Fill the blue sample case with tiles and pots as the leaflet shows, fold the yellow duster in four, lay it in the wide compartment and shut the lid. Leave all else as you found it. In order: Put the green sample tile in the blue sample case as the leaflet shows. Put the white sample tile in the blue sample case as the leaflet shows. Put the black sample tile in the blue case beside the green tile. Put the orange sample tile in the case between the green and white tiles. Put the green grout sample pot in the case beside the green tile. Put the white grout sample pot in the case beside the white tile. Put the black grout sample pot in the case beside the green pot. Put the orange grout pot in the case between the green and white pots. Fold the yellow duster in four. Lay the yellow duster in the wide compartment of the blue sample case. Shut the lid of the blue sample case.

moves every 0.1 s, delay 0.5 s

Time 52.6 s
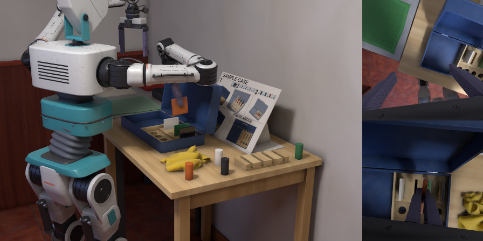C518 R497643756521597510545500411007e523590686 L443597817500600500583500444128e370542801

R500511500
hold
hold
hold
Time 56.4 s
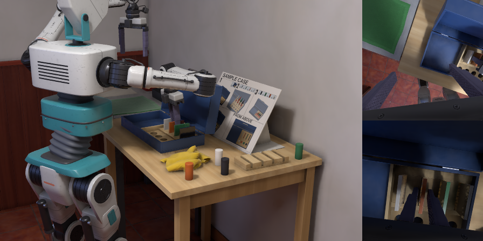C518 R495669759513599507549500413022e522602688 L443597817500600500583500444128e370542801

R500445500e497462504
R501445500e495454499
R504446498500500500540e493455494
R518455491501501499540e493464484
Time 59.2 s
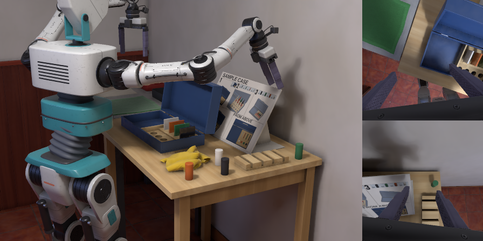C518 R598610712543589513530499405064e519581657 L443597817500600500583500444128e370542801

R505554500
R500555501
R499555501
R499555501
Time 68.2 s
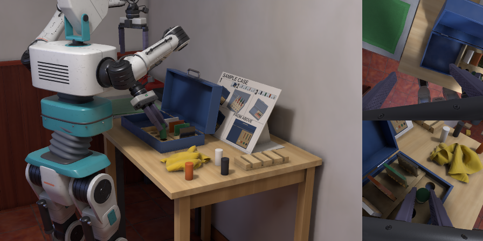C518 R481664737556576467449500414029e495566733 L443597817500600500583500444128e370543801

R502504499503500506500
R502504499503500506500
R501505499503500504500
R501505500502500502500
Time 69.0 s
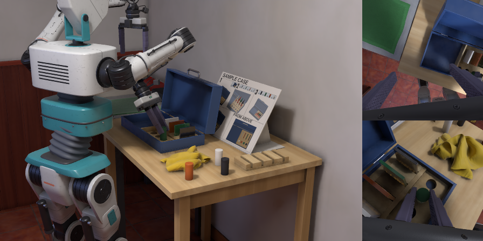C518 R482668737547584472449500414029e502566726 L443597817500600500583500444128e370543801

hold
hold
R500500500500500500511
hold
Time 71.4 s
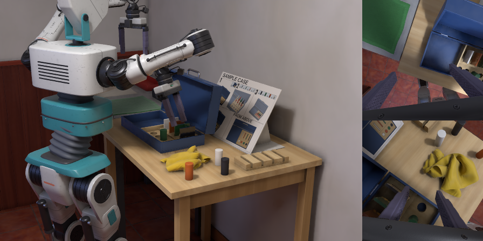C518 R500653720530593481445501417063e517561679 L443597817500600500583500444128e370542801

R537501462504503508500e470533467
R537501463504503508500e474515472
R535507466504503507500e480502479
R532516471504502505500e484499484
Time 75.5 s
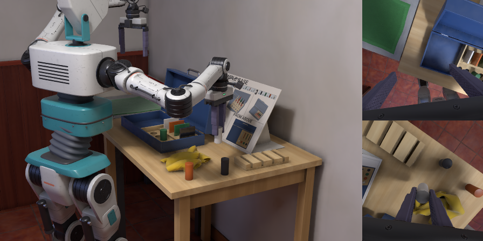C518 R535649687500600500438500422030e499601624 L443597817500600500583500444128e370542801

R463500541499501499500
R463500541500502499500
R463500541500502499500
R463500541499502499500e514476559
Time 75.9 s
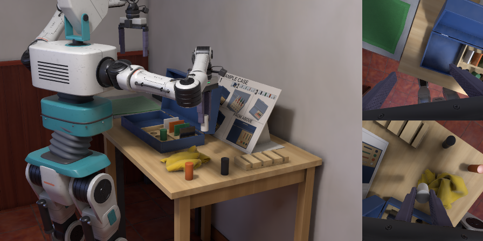C518 R521644702503600497435500424030e507595632 L443597817500600500583500445128e370542801

R463501541499502499500e508474563
R463500541499502499500e503478563
R463500541499502499500
R463500541499502498500
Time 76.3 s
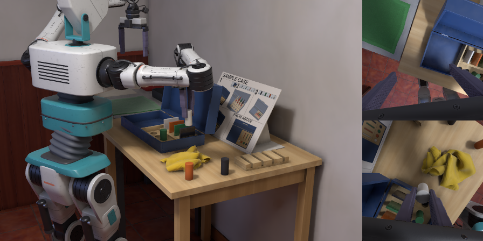C518 R505643720506600494434500425030e518585651 L443597817500600500583500444128e370542801

R463502541
R466506539500501499500
R474516530500501499500e484500544
R483527520500501499500e489506530
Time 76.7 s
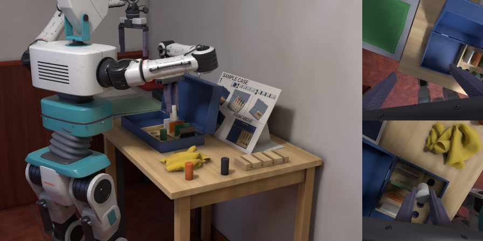C518 R489644737508599491432499427030e522575678 L443597817500600500583500444128e370542801

R492534510
R497536504
R500531501
R500524500
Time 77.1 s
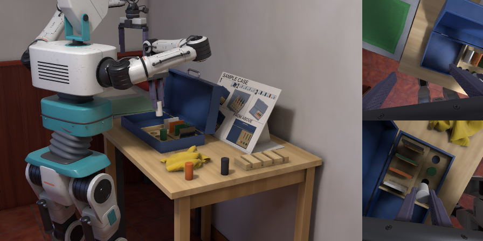C518 R473645754511599489430500429030e516571706 L443597817500600500583500444128e370542801

R500513500
hold
hold
hold
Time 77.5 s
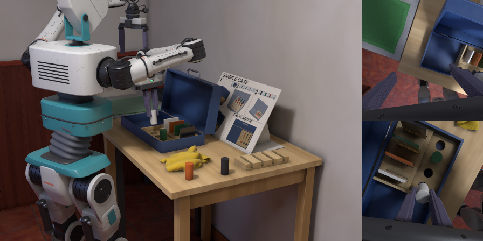C518 R468658760512599488429500429030e513576716 L443597817500600500583500444128e370542801

R500501500
R499503500
R499504500
R500504500
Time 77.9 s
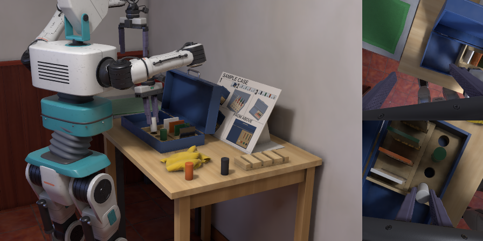C518 R468665760511599489429500429030e513579717 L443597817500600500583500444128e370542801

R500504500500500501500
R499503500501500501500
R500503500503500502500
R501504500504500504500
R502504499505500505500
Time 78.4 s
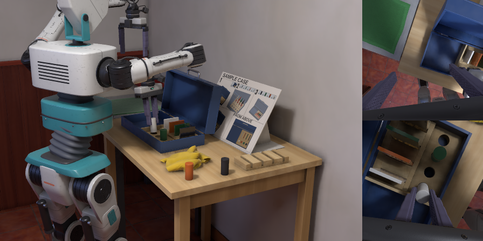C518 R468666760512599489429500429030e513580717 L443597817500600500583500444128e370542801

R501504498505500505500
R501504498504500505500
R501504499503500504500
R501504500503500502500
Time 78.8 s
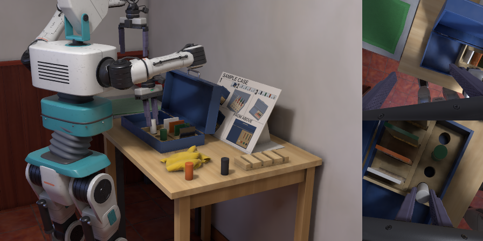C518 R468668760510599491429500429030e514581716 L443597817500600500583500444128e370542801

R501504499
R500504499
R500503500
hold
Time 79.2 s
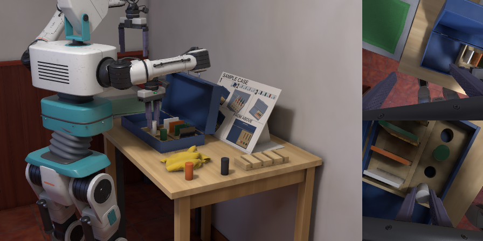C518 R468669759503600497429500429030e517583708 L443597817500600500583500444128e370542801

hold
R500500500500500500511
hold
hold
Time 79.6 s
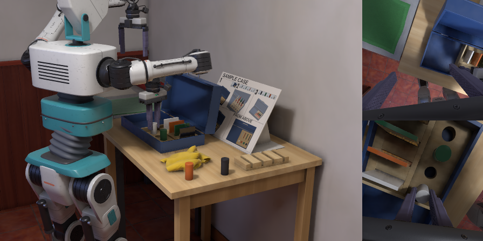C518 R469671759500600500429500429030e518585706 L443597817500600500583500444128e370542801

hold
hold
hold
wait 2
R500490500
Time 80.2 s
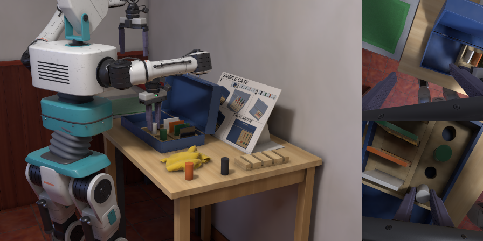C518 R469672759500600500429500429041e518585706 L443597817500600500583500444128e370542801

R501479499500500500523
R504466494e502481487
R509460488e504479478
R518469475e508488462
R527483463e510498447
R532494457e508506439
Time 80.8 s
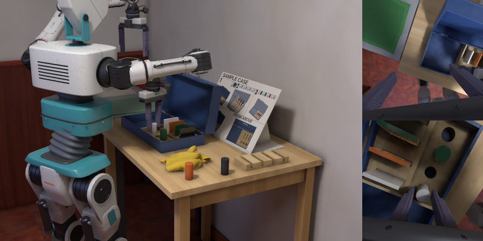C518 R469669759500600500429500429041e518584706 L443597817500600500583500444128e370542801

R533499456e503510437
R533500456
R533500456
R534501456
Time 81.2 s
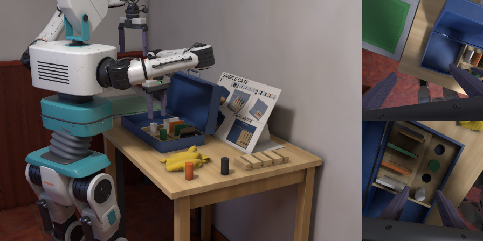C518 R475655751500600501429501429064e520577695 L443597817500600500583500444128e370543801

R534501456
R534501456
R534500456
R533500455
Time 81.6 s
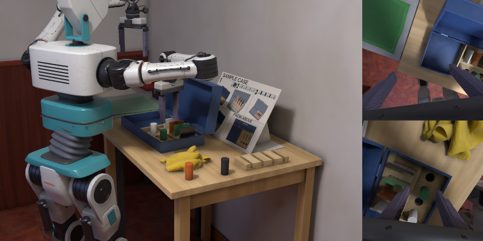C518 R489654732500600501429501429064e522582667 L443597817500600500583500444128e370543801

R534500455e468519462
R534501456499501500500e470519470
R534501456
R534501455
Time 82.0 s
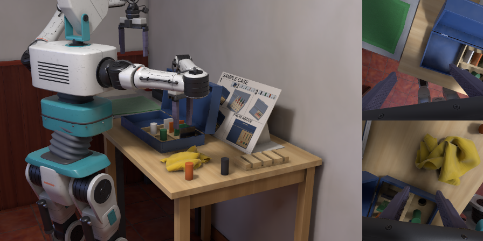C518 R503654713500600501429500429064e513591640 L443597817500600500583500444128e370543801

R534500455e479501484
R534500456e482492486
R534501457e485489488
R531509460e488493491
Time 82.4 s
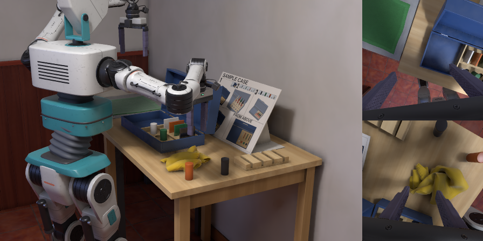C518 R517654694499600501429500430064e499599623 L443597817500600500583500444128e370542801

R526517465e492500495
R517521479
R507521492
R502513498
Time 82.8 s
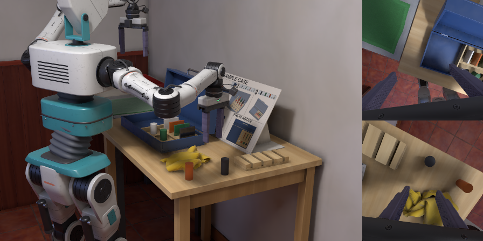C518 R532654675499600501429500430064e489600615 L443597817500600500583500444128e370542801

hold
hold
R500500501
hold
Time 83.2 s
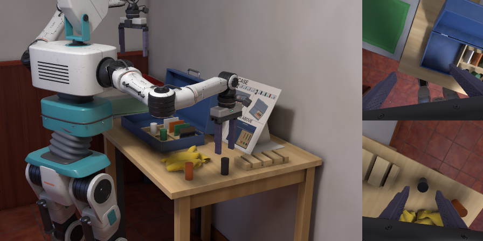C518 R541661663499600501429500430064e485599613 L443597817500600500583500444128e370542801

hold
hold
R500500501
hold
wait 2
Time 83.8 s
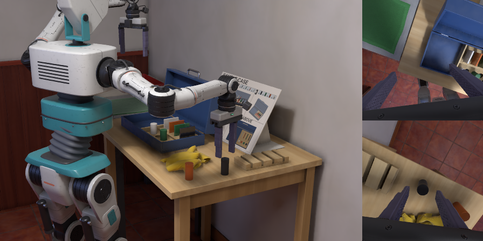C518 R541664662500600500429500430064e485599613 L443597817500600500583500444128e370542801

R500511500
R500521500
R500525499
R500522499e501503501
R500513500500500499500
hold
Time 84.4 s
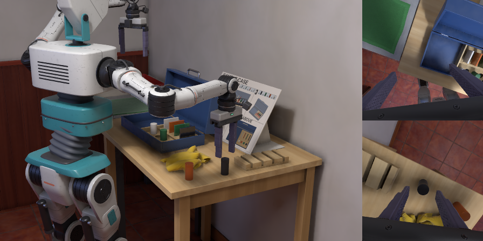C518 R541664663500600500429500430064e485599613 L443597817500600500583500444128e370542801

hold
R500500499500500500460
R500501500500500500460
R500500500500500500460
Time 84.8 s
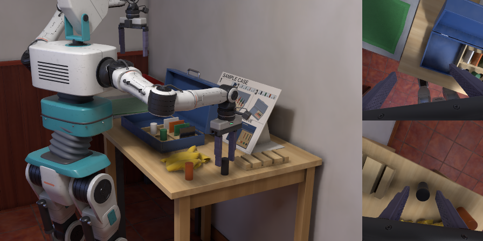C518 R541673662499600500429499430064e485599613 L443597817500600500583500444128e370543801

R500500500500500500460
R500500500500500500461
hold
hold
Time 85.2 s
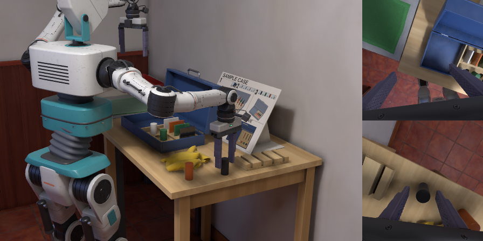C518 R541674662500600500429500430064e485599613 L443597817500600500583500444128e370543801

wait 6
R500500499
hold
hold
hold
R500490500
R500478500
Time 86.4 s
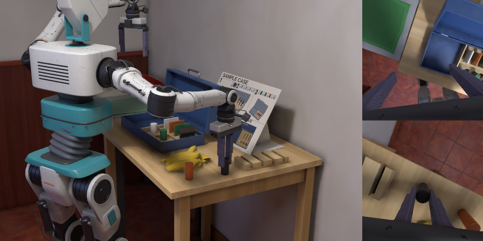C518 R541674663500600500429500430029e485599613 L443597817500600500583500444128e370543801

R499464502e501500501
R497455505e503499502
R488458515499500500500e505500503
R477468527498500499500e508493504
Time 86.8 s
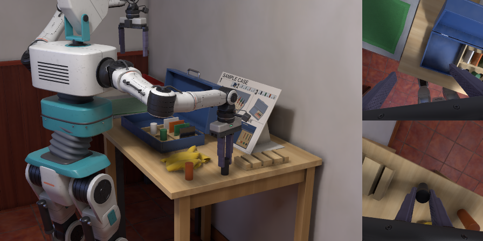C518 R541674662500600500429500430029e485599613 L443597817500600500583500444128e370543801

R470483537498500498500e511487506
R466495541498500499500e515490509
R465500542499500499500e518495512
R464500542499500499500e523496517
